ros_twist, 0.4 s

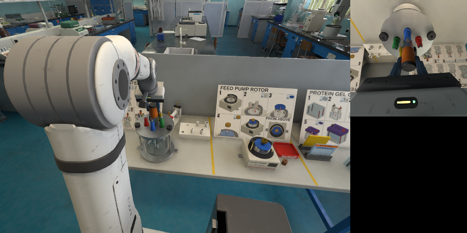R 138 -510 1049, 5 -35 -94, 99 13 0, 35. Base. Head -80 37. Camera -61 64 1458, 14 -78 -60, -98 -17 0

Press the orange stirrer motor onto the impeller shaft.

twist: {linear: {x: 0.000, y: 0.000, z: -0.002}, angular: {x: 0.00, y: 0.00, z: 0.00}}
gripper: {position: 0.050}
cmd_vel: {linear: {x: 0.000, y: 0.000}, angular: {z: 0.000}}
head: {pan: 0.00, tilt: 0.00}
